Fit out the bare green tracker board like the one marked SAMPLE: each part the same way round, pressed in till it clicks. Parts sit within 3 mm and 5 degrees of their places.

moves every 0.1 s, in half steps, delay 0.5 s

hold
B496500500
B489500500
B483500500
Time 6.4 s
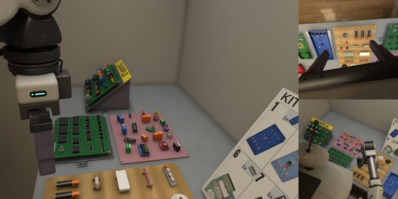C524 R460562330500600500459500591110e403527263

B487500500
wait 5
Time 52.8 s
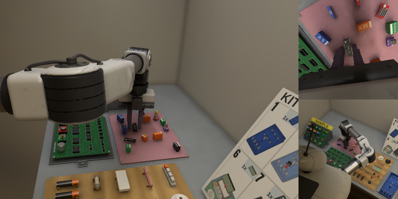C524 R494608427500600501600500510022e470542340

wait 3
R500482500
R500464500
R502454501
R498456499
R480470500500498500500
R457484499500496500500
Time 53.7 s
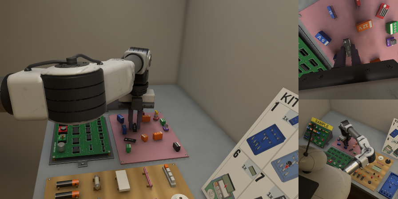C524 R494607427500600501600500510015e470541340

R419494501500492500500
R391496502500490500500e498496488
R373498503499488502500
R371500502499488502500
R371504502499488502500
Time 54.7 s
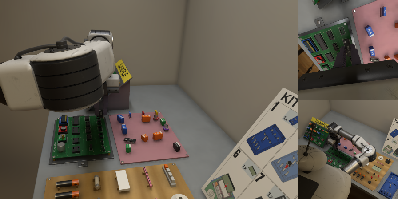C524 R459598428501600501598499521015e469534338

R498508504
R500510506
R500508504
R499504502
hold
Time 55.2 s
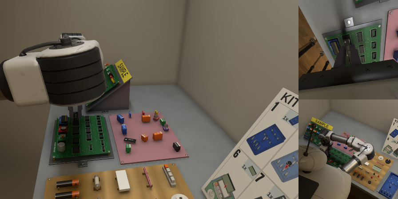C524 R445602428500600500597500525015e469535342

hold
hold
R501512498
R501524498
R500528500
R500526500
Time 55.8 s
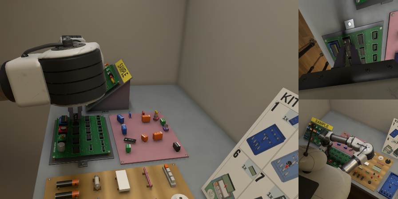C524 R445604429500600500597500525015e470535343

R500524500
hold
hold
R500516500
R500508500
R500502500
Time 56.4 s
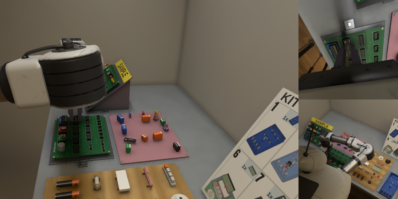C524 R445606429500600500597499525015e470536343

R500498500
hold
hold
R500498500500500500510
R500498500500500500506
hold
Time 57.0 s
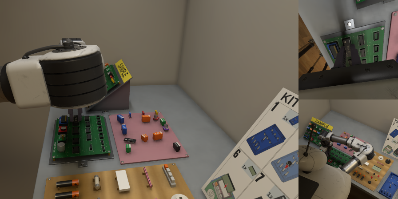C524 R445606429500600500597500525015e470536343

R500498500
R500494500
R500482500
R510476496500492500500
R529480488500480500500
R558488475500460500503
R593492459500438500500
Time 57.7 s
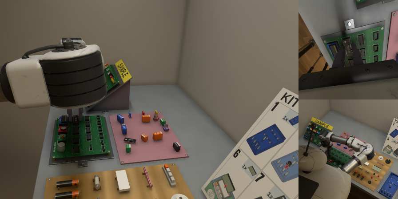C524 R445605429500600500597500525021e470536343

R616496447500422500500
R624500444500416500500
R623502445500414500500
R623502445500414500500
R605506453501426498500
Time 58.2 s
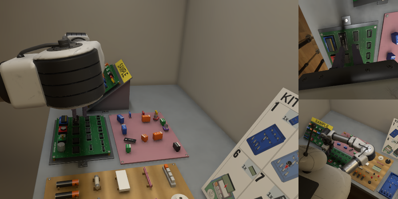C524 R453601426500600500590500543021e469536335

R573512466501448498500
R537512483498472499500
R515506495498488499500
hold
R500500500
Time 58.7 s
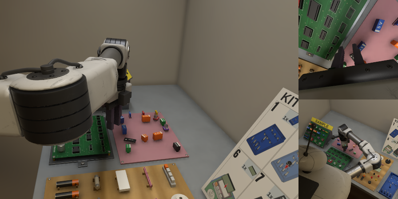C524 R484601411499600500538500592024e467542321

hold
hold
R500510500
R499520502
R499528502
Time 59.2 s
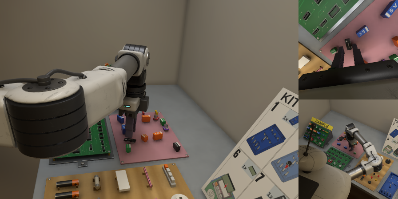C524 R491602408500600500521500598024e467543321

R500526500
R500518500
R500510500
hold
hold
R500500500500502500476
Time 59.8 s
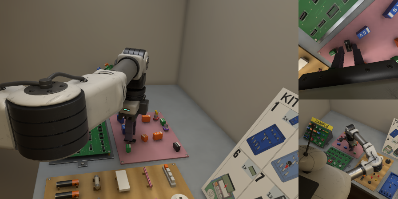C524 R491606408500600500521500598024e467545321

hold
R500500500500500500500
hold
hold
hold
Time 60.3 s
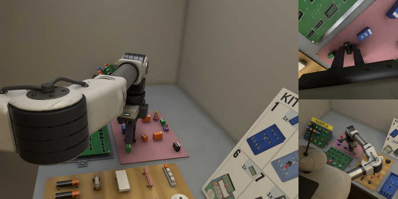C524 R491608408500600500521500598024e467546321

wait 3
R497496501500502500500
R484472502500512500500
R464448504500528500500
R432448508500552500500
R404464512500572500500
R388484514500582500500
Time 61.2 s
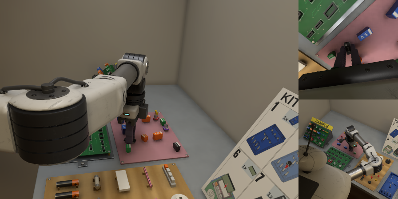C524 R491608408500600500521500598015e467545321

R386494513500584500500
R386502513501586503500e500482515
R392506513501582503500e503486525
R420512510499562502500
R450516505500540500500
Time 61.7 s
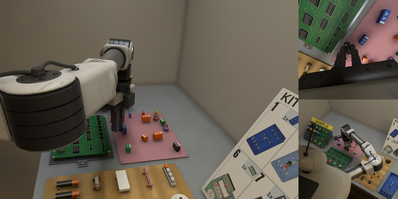C524 R476599410501600500558500581015e466537320

R477516503500520500500
R492512503
R500512504
R500514504
R498510504
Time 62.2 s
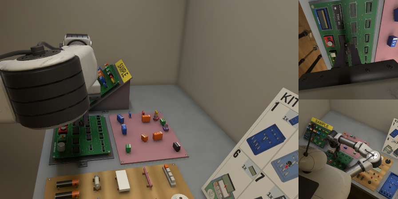C524 R451600413500600500595500530015e467533325

hold
hold
hold
hold
R503512499
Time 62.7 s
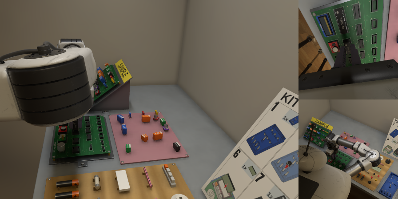C524 R449604414500600500597500525015e467535326

R503524499
R500526500502500501500
R500528500
R500524500499500502500
R500524500
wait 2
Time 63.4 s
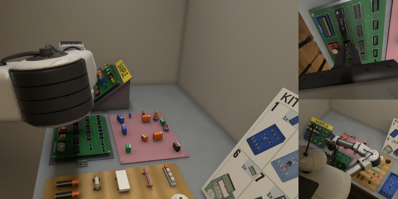C524 R449605414501600500597499525015e467536326

R500516500
R500510500
R500504500
R500498500
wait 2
R500498500500500500510
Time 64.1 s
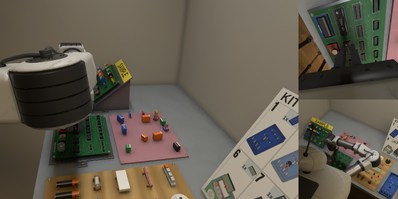C524 R449606414500600501597499525015e467536326

R500498500500500500506
hold
hold
R500498500
R500488500
R504476502
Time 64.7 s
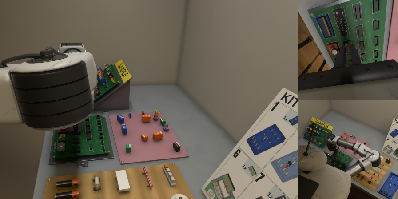C524 R449606414500600501597500525015e467536326

R520472504
R540478508
R576486515
R604492522500500500503
R619498526
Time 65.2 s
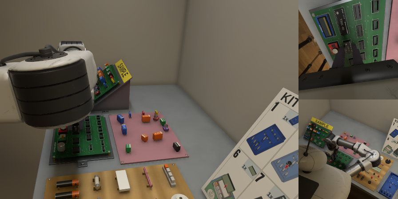C524 R449603414500600501597500525021e467534326

R622500525
R624502526
R624502526
R624502526
R622502525499498497500
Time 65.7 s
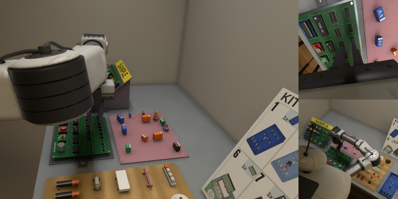C524 R469599418499600501597500525021e468535328

R621504527
R617508526
R590516518
R556520511
R526514506
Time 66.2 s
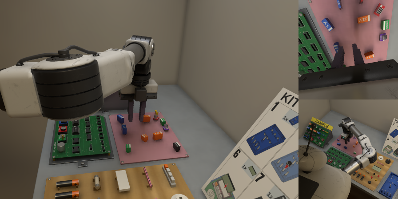C524 R500599424499600501597501525024e470539339

hold
hold
hold
hold
R500510500
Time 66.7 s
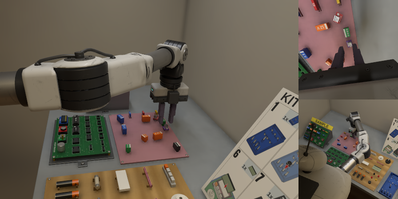C524 R520602428500600501597500526024e471543352

R500520500
R500528500
R500526500
R500518500
R500510500
hold
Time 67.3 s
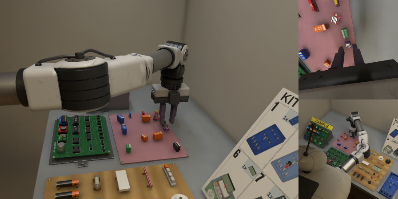C524 R520603428500600501597499526024e471544352

hold
R500500500500502500476
hold
hold
hold
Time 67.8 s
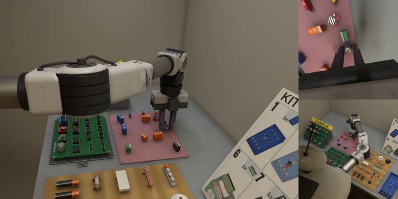C524 R520608428500600501597499526024e471546352

hold
hold
hold
hold
R500470500
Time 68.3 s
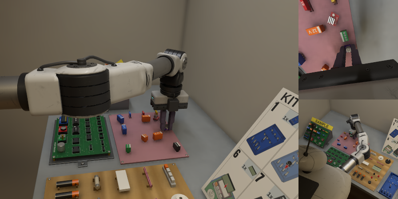C524 R520608428500600501597499525015e471546352

R498444499
R483440493
R461458484
R428474470
R402484459
R386494452
R383498453
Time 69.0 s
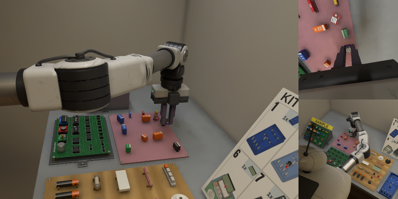C524 R519600428501600501597499525015e470541351

R383500453e486492425
R383500453
R381500452
R381502452
R383502453
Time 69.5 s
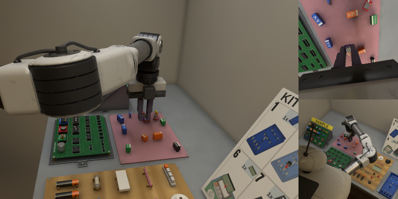C524 R495596418501600501597498525015e468535331

R389502455
R414506466
R447510477
R476524490
R493536497
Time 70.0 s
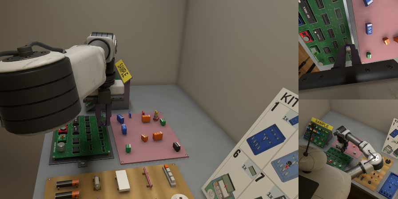C524 R465596406501600500597499525015e464532316

R501532498
R502520496
R502508496
R499504497
hold
